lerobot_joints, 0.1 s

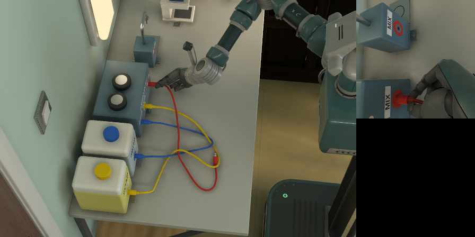R joints 89 50 -115 108 -150 64 32, 632 -201 52, 86 33 -39, 0 -77 -64, 0, tips 13 37 124, 16 56 126, 6 43 69, -10 41 62, -22 40 55. Torso joints 631. Base. Camera 333 972 1736, 11 -52 -85, -99 -13 -4
{"j1.pos": 89.3, "j2.pos": 50.1, "j3.pos": -115.2, "j4.pos": 107.9, "j5.pos": -150.1, "j6.pos": 63.7, "j7.pos": 31.9, "grip.pos": 0, "thumb_x.pos": 12.6, "thumb_y.pos": 37.3, "thumb_z.pos": 123.9, "index_x.pos": 16.0, "index_y.pos": 56.2, "index_z.pos": 125.6, "middle_x.pos": 6.2, "middle_y.pos": 43.3, "middle_z.pos": 69.1, "ring_x.pos": -9.5, "ring_y.pos": 41.5, "ring_z.pos": 61.5, "little_x.pos": -21.6, "little_y.pos": 40.5, "little_z.pos": 55.2, "t1.pos": 630.8, "forward.pos": 0.0, "left.pos": 0.0, "turn_left.pos": 0.0}

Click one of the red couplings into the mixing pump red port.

{"j1.pos": 89.2, "j2.pos": 50.7, "j3.pos": -115.1, "j4.pos": 108.8, "j5.pos": -151.2, "j6.pos": 63.9, "j7.pos": 32.5, "grip.pos": 0, "thumb_x.pos": 15.6, "thumb_y.pos": 44.0, "thumb_z.pos": 122.0, "index_x.pos": 17.5, "index_y.pos": 46.0, "index_z.pos": 122.6, "middle_x.pos": 6.2, "middle_y.pos": 43.2, "middle_z.pos": 69.1, "ring_x.pos": -9.6, "ring_y.pos": 41.5, "ring_z.pos": 61.7, "little_x.pos": -21.2, "little_y.pos": 40.3, "little_z.pos": 54.7, "t1.pos": 630.8, "forward.pos": 0.3, "left.pos": 0.0, "turn_left.pos": 0.0}
